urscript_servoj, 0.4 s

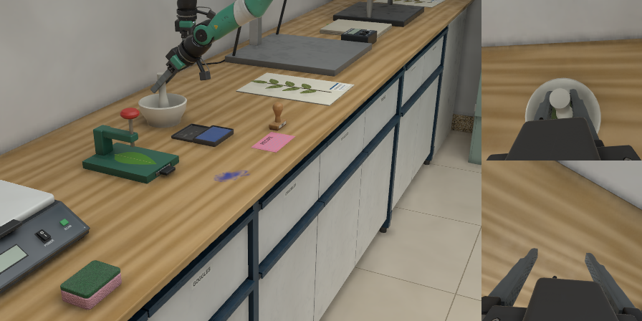R joints 7 39 13 0 -52 -7, 381 -245 103, 0 0 -100, 0 -100 0, 80. L joints -16 7 52 1 -15 -2, 404 79 108, 66 -20 -72, -29 -96 0, 27. Torso joints 584. Base. Camera -95 1838 679, 13 -90 -41, -99 -14 -1
servoj([0.1183, 0.6832, 0.2307, -0.0008, -0.9112, -0.1179]) # right
rq_move(0) # right
servoj([-0.2859, 0.1200, 0.9076, 0.0236, -0.2606, -0.0274]) # left
rq_move(169) # left
set_torso([0.584])
set_base([0.000, 0.000, 0.0000])

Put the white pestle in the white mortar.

servoj([0.1188, 0.6780, 0.2441, -0.0001, -0.9214, -0.1188]) # right
servoj([-0.2866, 0.1621, 0.7896, 0.0280, -0.1888, -0.0318]) # left
rq_move(255) # left
set_base([0.000, 0.000, 0.0001])
